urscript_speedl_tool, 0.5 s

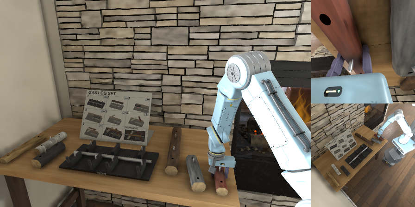R 245 598 759, 0 100 0, -98 0 18, 43. Base. Camera 615, -1 33 94, 100 2 0

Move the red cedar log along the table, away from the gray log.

speedl(in_tool([-0.005, -0.001, -0.022, 0.00, 0.00, 0.00]), a=5)
rq_move(136)
set_base([0.000, 0.000, 0.000])
